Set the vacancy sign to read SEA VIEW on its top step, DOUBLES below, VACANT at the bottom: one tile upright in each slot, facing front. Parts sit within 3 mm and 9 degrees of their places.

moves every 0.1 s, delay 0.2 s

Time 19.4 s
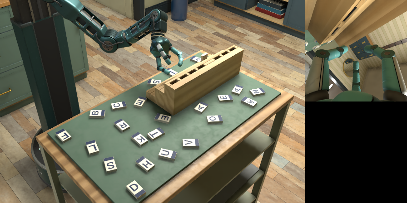C539 R515685532536523410551414499050t500467653i529517653m471517653e448692594

R469498443499502511500
R469500443500501511500
R469505443501500512500
R469509444502499512500
R469512445504498513500
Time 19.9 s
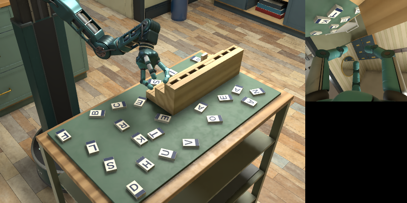C539 R499684502529527408567426499050t500467653i529517653m471517653e444690578

R468515446505498513500
R468517446506497512500
R468520447507496511500
R467521449507496511500
R466524450508495511500
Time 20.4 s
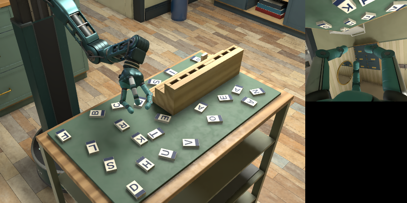C539 R483692473525540412582443497050t500467653i529517653m471517653e437685562

R466527453510495509500
R466530457511494508500
R470532466510494507500
R475533476509495505500
R486531488506497503500
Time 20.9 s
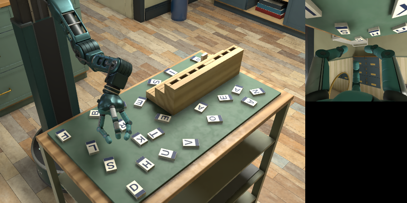C539 R466707449525558423591458497050t500467653i529517653m471517653e430674546

R496527497
R501517501
hold
hold
hold
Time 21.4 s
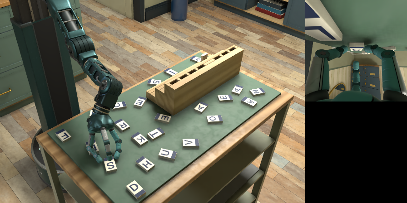C539 R461720444525564428592462498050t500467653i529517653m471517653e429669542

hold
hold
R501499501500502500500t500506500i494497500m506496500
R501499501500503500500t500512500i489494500m511494500
Rt500512500i488493500m512493500
Rt500507500i495497499m505497499
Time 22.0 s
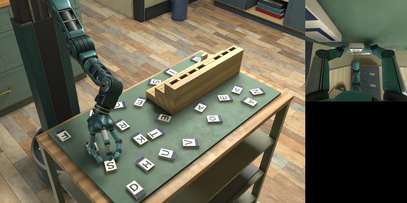C539 R461719444524564427592462497045t500469653i527515653m474515653e429667542

Rt500509496i488493494m512493494
Rt500512495i483490491m515492492
Ri484491491m513493493
Rt500512495i483490492
R500498500m502499499
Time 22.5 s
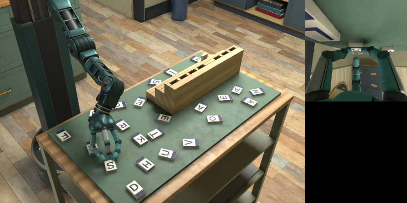C539 R461719444523564427592462496021t500477653i521512653m491505648e430667542

R500489500
R500478500500500499500
R499473501499498498500
R497474504499496497500
R495480509499492497500
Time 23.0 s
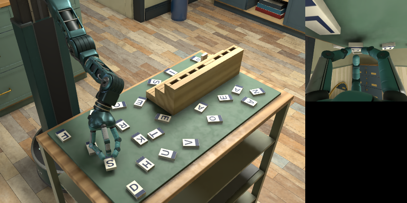C539 R461713444524564427592461496018t500477653i520512653m495503646e429670542

R493486515499489497500
R490492521500485498500t500513494i482490491
R488494526499482498500t500515493i480488489m503498498
R485496532499479499500t500517491i477487486m506497496
R483498539498475500500t500520490i474485484m508495494
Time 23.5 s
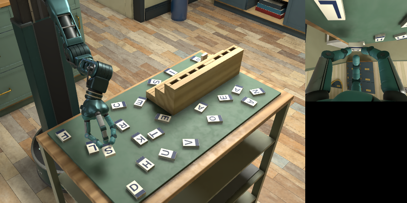C539 R458705452540562433589457513018t500477653i520512653m495503646e420686549

R480500545497471502500t500522488i471483481m508495494
R478505549496469503500t500525487i468482478m508495494
R479517546498473504500m505497497
R483528538501480504500m502499499
R491532522502489502500t500524487i469482479m499501501
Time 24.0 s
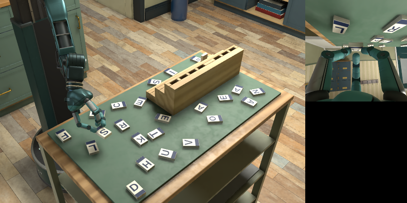C539 R448706475565561456574461555018t500477652i520512653m506497638e404703562

R497529508t500519491i475486485m493504505
R500518500501499500500t500512495i483490491m487508509
Rt500510496i486492493m487508509
Ri485491493m491505506
Rt500511495i484491492m497501501
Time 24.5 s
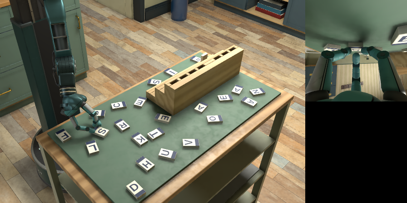C539 R445719483569564467566461564015t500477652i520512653m499501644e400707569

hold
Rt500506496i490494494m496502501
Rt500497499i501500498m485509505
Rt500491500i508505499m479512506
Rt500490500i510506500m481511504
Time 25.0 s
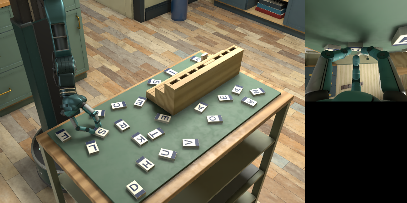C539 R445719483569564467567461564021t500476652i520511653m492505647e400707569

Rt500492501
Rm495503501
hold
hold
Rt500501500
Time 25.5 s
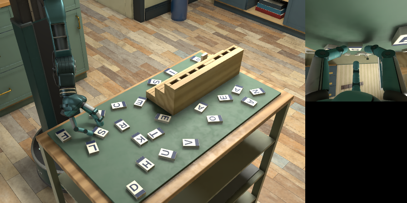C539 R445719483569564467567461564051t500466653i529517652m471517653e400707568

R500499500
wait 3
R500489500
R501478499499498502500
R504470496496493508500
R507471493495487516500
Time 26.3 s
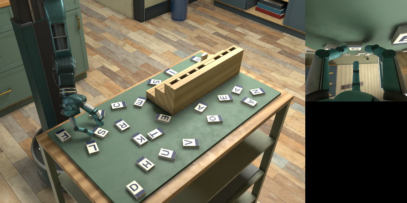C539 R445716483569564467567461564050t500467653i530517652m471517653e401706566

R510479491496483522500
R511489490499481526500
R510495492502481527500
R508498493504481527500
R507500495506480527500
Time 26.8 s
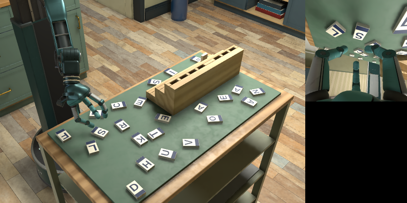C539 R449706479551583479556486582050t500467653i530517652m471517653e411694553

R507501496507480527500
R506501498508480526500
R505502499508479525500
R504504500509479524500
R503508502510479523500
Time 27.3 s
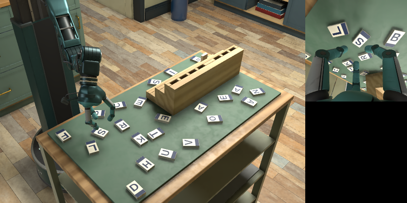C539 R451707478510600502527496596050t500467653i530517652m471517653e424678545

R502517504510480521500
R500526505509483517500
R500529504505490510500
R500526501
R500517500
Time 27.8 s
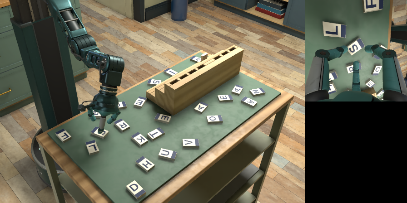C539 R451715479470594515496483599050t500467653i530517652m471517653e432667543

R499507500500500499500
hold
hold
R500499500500501500500t500503500i498499501m503498500
R499498499500502500500t500509500i493496501m508496500
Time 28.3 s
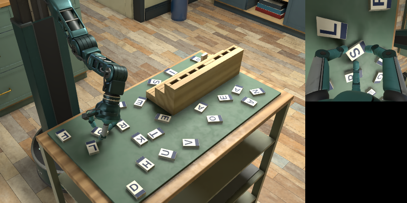C539 R451721480469594515495483598050t500467653i530517652m471517653e431669543

R498498499500502500500t500512500i490494500m511494500
Rt500512500i489494500m511494500
Rt500503499i495497498m504497498
Rt500511495i485491493m516491492
Rt500520489i476486485m527485483
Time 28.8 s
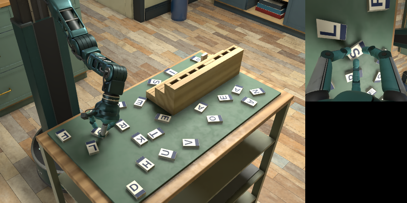C539 R450720479470594515497483598030t500478653i520511653m479512654e431668543

R500500500t500526486i474485481m532482478
R500498500i483490487
R501488500i495497497
R503477501498501500500i502501504
R510470504492504498500
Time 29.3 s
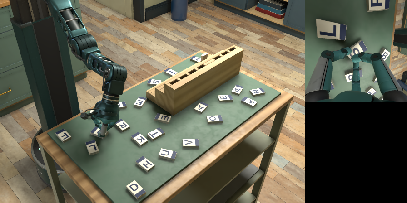C539 R450719479470594516497483598020t500477652i493496635m480512653e431668543

R518471509487507496500
R525475516482509492500i500500499
R529479521478511490500
R531482527476512486500t500525487i500500499m531482479
R534483531475511482500
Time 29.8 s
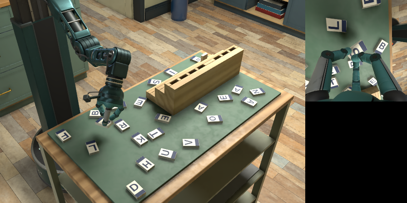C539 R458706483479598498507504600018t500477652i495497638m480512653e435677552

R535484535475510479500
R536484538476509477500
R537483542477506476500
R538483545477504474500
R538483548478501473500
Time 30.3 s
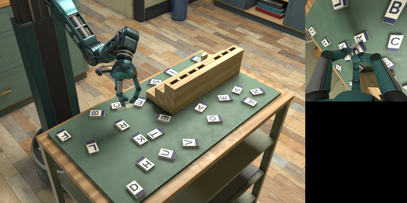C539 R477697500510590457533538586018t500477653i495497638m480512653e436694574

R539484549480498473500
R541486549482495474500
R542490548483493475500
R541499545485490479500
R538509539488489484500
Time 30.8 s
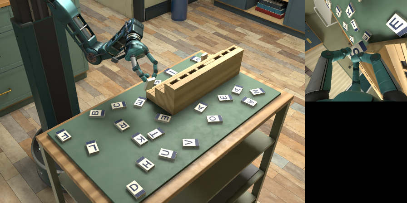C539 R498687524547555431552546572018t500477652i495497638m480512653e431705595

R526518526493492491500
R513522512497496497500
R504516503
R500506500500499500500
hold
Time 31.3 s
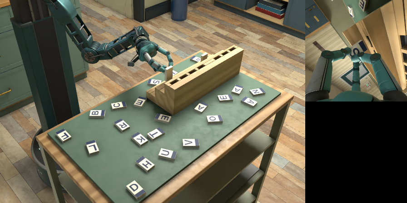C539 R512693539564534431552547571018t500477652i495497638m480512653e425709602

hold
R499501500501500500500
R499503499502501500500
R499506499
R499507500
